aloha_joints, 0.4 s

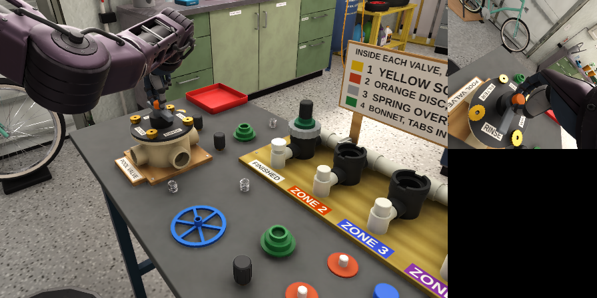R joints 26 53 -32 94 88 -69 -57, 446 -232 157, 0 1 -100, 29 96 1, 19, tips 13 23 104, 20 54 105, 5 54 105, -8 34 55, -18 33 50. Torso joints 821. Base. Camera -16 -810 471, 65 54 -53, 62 -78 -5
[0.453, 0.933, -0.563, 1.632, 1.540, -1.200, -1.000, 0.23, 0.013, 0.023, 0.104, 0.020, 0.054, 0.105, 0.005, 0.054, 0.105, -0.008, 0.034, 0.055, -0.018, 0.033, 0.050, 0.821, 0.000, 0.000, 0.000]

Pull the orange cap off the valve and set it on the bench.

[0.452, 0.933, -0.563, 1.632, 1.540, -1.200, -1.001, 0.04, 0.013, 0.030, 0.102, 0.019, 0.050, 0.104, 0.005, 0.050, 0.104, -0.008, 0.034, 0.052, -0.017, 0.033, 0.047, 0.821, 0.000, 0.000, 0.000]
